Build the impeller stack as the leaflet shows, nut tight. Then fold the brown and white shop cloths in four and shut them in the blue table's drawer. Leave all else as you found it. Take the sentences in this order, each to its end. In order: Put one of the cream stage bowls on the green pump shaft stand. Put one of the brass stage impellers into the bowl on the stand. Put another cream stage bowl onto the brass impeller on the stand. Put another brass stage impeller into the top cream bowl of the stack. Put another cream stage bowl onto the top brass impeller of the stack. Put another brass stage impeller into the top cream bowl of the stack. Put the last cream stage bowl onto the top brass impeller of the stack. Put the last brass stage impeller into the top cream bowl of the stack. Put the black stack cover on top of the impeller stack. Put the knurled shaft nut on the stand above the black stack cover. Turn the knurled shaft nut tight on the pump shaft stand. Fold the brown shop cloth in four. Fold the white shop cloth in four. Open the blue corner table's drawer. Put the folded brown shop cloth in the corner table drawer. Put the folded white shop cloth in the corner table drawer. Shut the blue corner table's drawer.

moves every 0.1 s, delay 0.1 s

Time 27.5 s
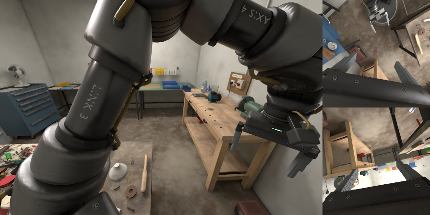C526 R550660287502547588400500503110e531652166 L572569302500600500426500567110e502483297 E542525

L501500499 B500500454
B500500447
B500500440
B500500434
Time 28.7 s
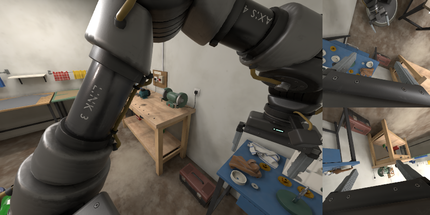C526 R550660287502547588400500503110e532653166 L572569302500600500426500567110e500483297 E542525

B500500418
B500500419
B500500422
B500500428
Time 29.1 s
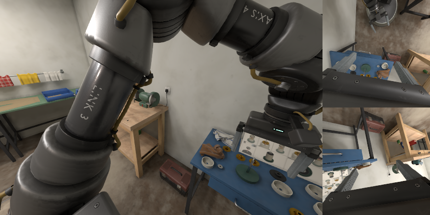C526 R550660287502547588400500503110e532653166 L572569302500600500426500567110e501483297 E542525

B500500433
B500500438
B500500444
B500500453
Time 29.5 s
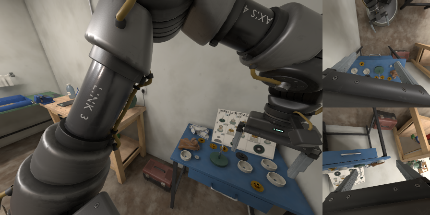C526 R550660287502547588400500503110e530653165 L572569302500600500426500567110e503483297 E542525

B500500459
L499500501 B500500468
B500500475
B500500484
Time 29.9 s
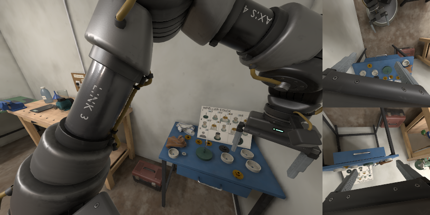C526 R550660287502547588400500503110e531653166 L572569302500600500426500567110e502483297 E542525

R499500501 B500500492
L499500500 B505500498
B515500501
B528500501
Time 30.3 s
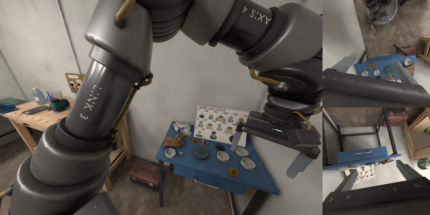C526 R551660287503547588400500503110e530653166 L572568303500600500426500567110e503483298 E542525

B540500501
L504502505 B550500501
B558500501
B563500500
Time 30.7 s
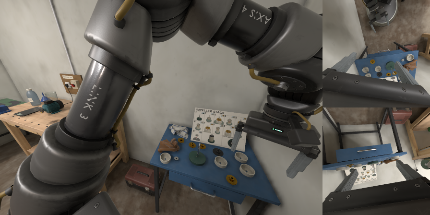C526 R550660287502547588400500503110e528653163 L572569303500600500426500567110e501483295 E542525

B564500500
B564500500
B560500501
B554500501
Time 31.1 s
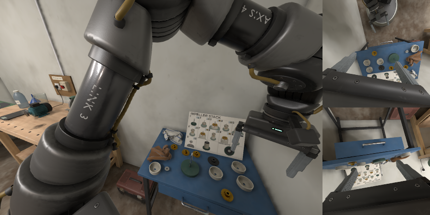C526 R550660287502547588400500503110e528653163 L572569303500600500426500567110e500483295 E542525

B545500500
B534500500
B522500500
hold
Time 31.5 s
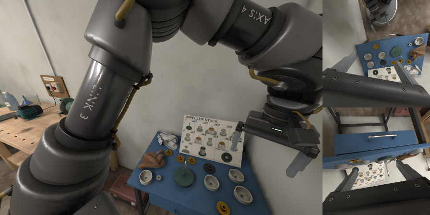C526 R550660286502547588400500503110e529652164 L572569302500600500426500567110e501483296 E542525

hold
hold
hold
hold
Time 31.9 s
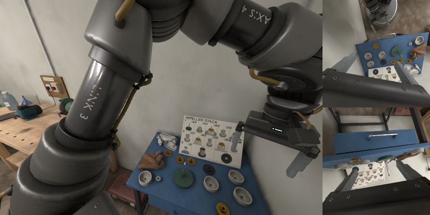C526 R550660287502547588400500503110e531653166 L572568303500600500426500567110e503483298 E542525

hold
E492508
E470532
E440562
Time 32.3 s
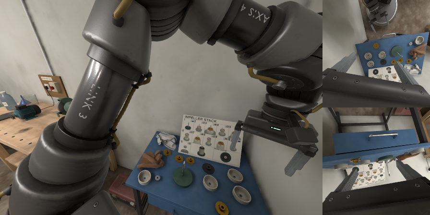C527 R549660287501547588400500501110e531652166 L571568304500600500425500566110e501482297 E541526

E418585
E416588
E436567
hold
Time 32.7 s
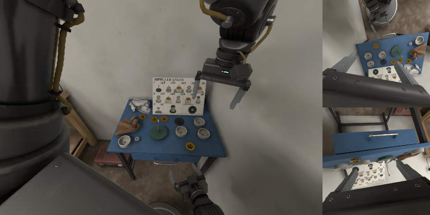C545 R528652300474547584404500471110e548645179 L544561322500600500408500539110e480475295 E523545

hold
hold
hold
hold
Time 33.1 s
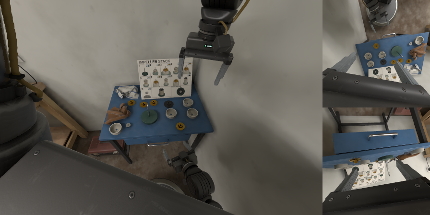C551 R522650303467547582407500462110e552643184 L535559326500600500405500531110e474473293 E518550

hold
L500500500500500500490
L500501500500498500500
L499504502499496500500
L498507504498492499500
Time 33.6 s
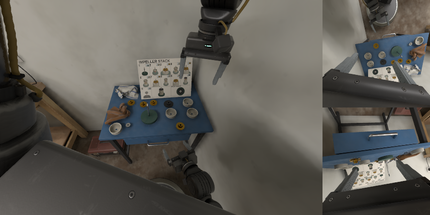C551 R522650303467547582407500462110e552643184 L535559326500600500405500530100e474473294 E518550

L497511506498488499500
L497514507497485499500
L497516507497483499500
L497516507497482498500
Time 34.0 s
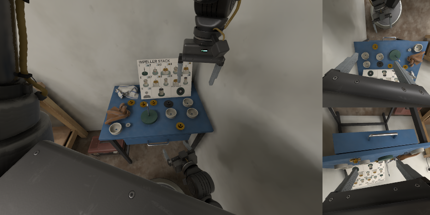C551 R522650303467547582407500462110e552643184 L534564328501600496401502513100e473475299 E518550

L497517508497481498500
L497517508497481498500
L497516509497481499500
L497516509496481499500
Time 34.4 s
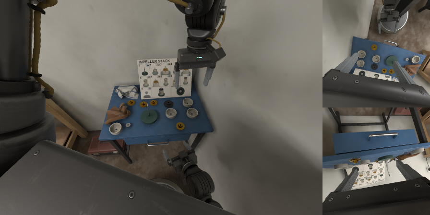C551 R522650303467547582407500462110e552643184 L533570332505600493401504487100e470479307 E518550

L497516508496482498500
L497517508497482498500e488518525
L497517508497482498500e488518524
L497517509497481499500e490517521
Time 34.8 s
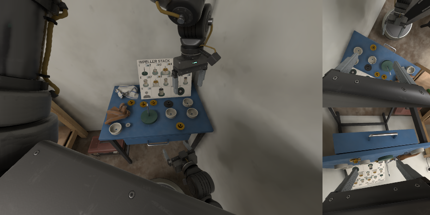C551 R522650303467547582407500462110e552643184 L532577335510599490408505461100e467485316 E518550

L497516509497481499500
L497516508497482499500
L497516508497482498500
L497516509497481498500
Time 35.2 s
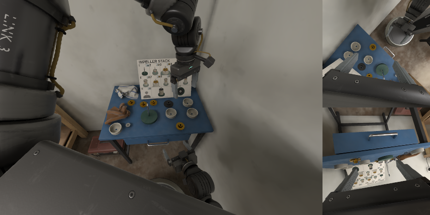C551 R522650303467547582407500462110e552643184 L531584339514598489421504439100e463492323 E518550

L497517509496481498500
L497517509496482498500
L497516508497482499500
L498514508497484499500
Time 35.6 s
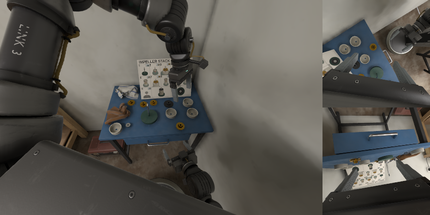C551 R522650303467547582407500462110e552643184 L530591342520597488440502420100e459498330 E518550

L498512506498486499500
L499509505498490499500
L499506503499493499500
hold
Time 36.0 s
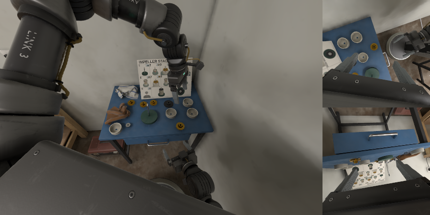C551 R522650303467547582407500462110e552643184 L529595345523597488455500411100e456503333 E518550

hold
hold
L500502501500498500500
L499504502500496499500
L499508504501492499500
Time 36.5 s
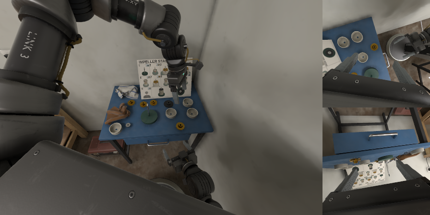C551 R522650303467547582407500462110e552643184 L529596345524597489457500410100e455504334 E518550

L499511506501489498500
L499515508501485497500
L499517508501483496500
L498518509502482496500e493511507
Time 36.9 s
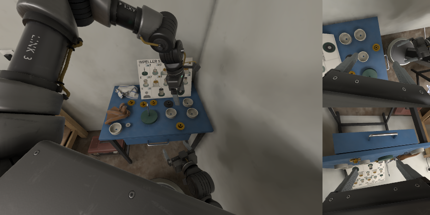C551 R522650303467547582407500462110e552643184 L529600347527596494470502404100e453507336 E518550

L498518510502482496500
L498518509502482496500
L498518509501482497500
L498518510502482497500
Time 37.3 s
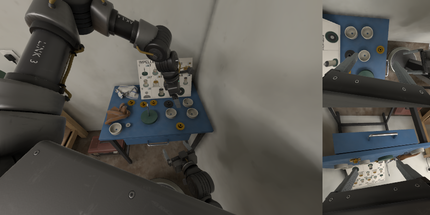C551 R522650303467547582407500462110e552643184 L528607351533594503495505400100e450513340 E518550

L498518510502482496500
L498518509502482496500
L497517509502482496500
L497518509501482497500
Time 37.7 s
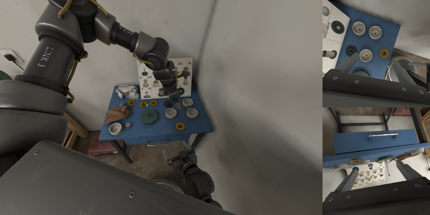C551 R522650303467547582407500462110e552643184 L527616355536592515524507403100e449520343 E518550

L497518510501482497500
L498518510502482496500e506514504
L497518509502482496500e507512503
L497518509502482496500
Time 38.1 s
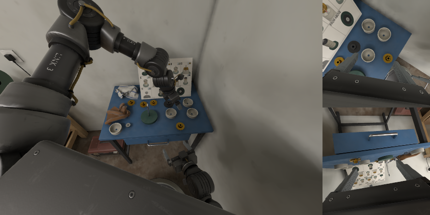C551 R522650303467547582407500462110e552643184 L526622359535590525545507411100e450524344 E518550

L497518509502482496500
L497518509502482497500
L497518509501482497500
L497518510501482496500
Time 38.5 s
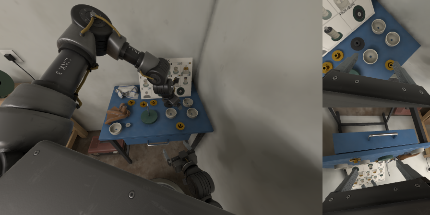C551 R522650303467547582407500462110e552643184 L525629362532588535566506425100e454530346 E518550

L496518510502482496500
L496517509502482497500e512519502
L496517508502482497500e509525503
L497516508502483497500
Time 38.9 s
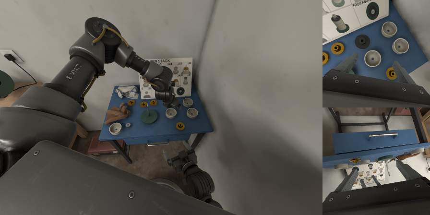C551 R522650303467547582407500462110e552643184 L524636366526586544583503444100e458537347 E518550

L497514507501486497500
L498510505501490498500
L498506502501494499500
L499502501
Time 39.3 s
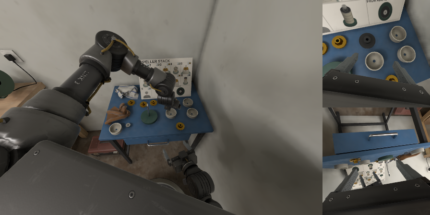C551 R522650303467547582407500462110e552643184 L522642369520584550592500462100e461545347 E518550

L500501501500499500500
L500500500
hold
hold
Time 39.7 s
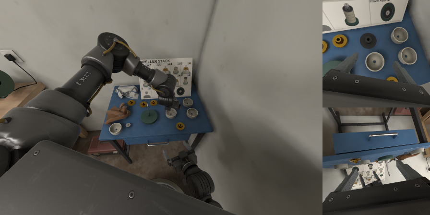C551 R522650303467547582407500462110e552643184 L522643369519584551593500464100e462546347 E518550

hold
L500503500
L500507500
L501513501
L502517501
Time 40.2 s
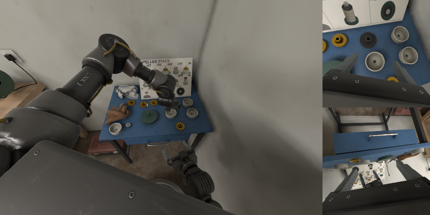C551 R522650303467547582407500462110e552643184 L522645369519584551593500464100e462547347 E518550

L502523501
L502527500
L502526501
L501523501
